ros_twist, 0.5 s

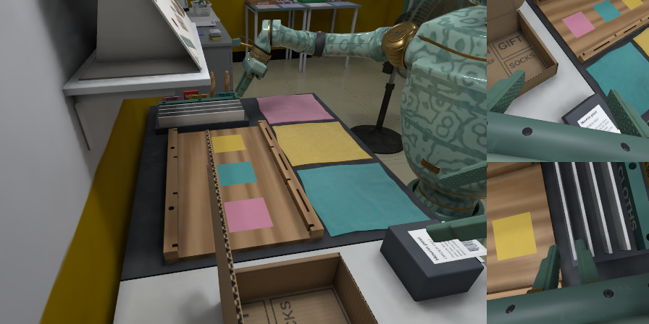R 567 -470 134, 49 -12 -87, -25 -97 0, 22. L 601 273 243, 35 -61 -71, -87 -50 1, 110. Base. Camera 972 433 522, -34 -75 -57, -91 42 -1

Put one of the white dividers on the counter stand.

right_twist: {linear: {x: 0.000, y: 0.000, z: 0.000}, angular: {x: 0.00, y: 0.00, z: 0.00}}
right_gripper: {position: 0.022}
left_twist: {linear: {x: 0.001, y: 0.000, z: -0.001}, angular: {x: 0.00, y: 0.00, z: 0.00}}
left_gripper: {position: 0.110}
cmd_vel: {linear: {x: 0.086, y: 0.024}, angular: {z: 0.001}}
